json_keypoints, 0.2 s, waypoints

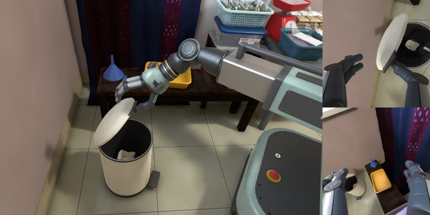R 599 -284 748, 86 25 -44, 17 -96 -21, 126, tips 0 -75 146, 12 74 147, -12 74 147. L 703 200 464, 55 48 -68, -51 -45 -73, 61, tips 0 40 145, 12 -38 146, -12 -38 146. Camera 389 614 934, 32 -66 -68, -87 -49 7
{"right": {"points": [495.1, -314.0, 800.9, 586.2, -213.8, 763.5, 611.4, -354.4, 733.1], "thumb": [0.0, -74.9, 145.6], "index": [11.5, 73.6, 146.7], "middle": [-11.5, 73.6, 146.7]}, "left": {"points": [636.8, 142.0, 545.6, 682.4, 181.6, 434.3, 723.6, 218.1, 493.6], "thumb": [0.0, 40.0, 145.5], "index": [11.5, -38.0, 146.2], "middle": [-11.5, -37.9, 146.2]}}

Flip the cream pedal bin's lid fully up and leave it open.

{"right": {"points": [495.1, -314.0, 800.9, 586.1, -213.8, 763.5, 611.3, -354.4, 733.1]}, "left": {"points": [695.4, 157.0, 584.2, 738.1, 198.7, 472.8, 777.0, 236.7, 529.9], "thumb": [0.0, 37.0, 145.5], "index": [11.5, -38.3, 146.3], "middle": [-11.5, -38.3, 146.3]}}
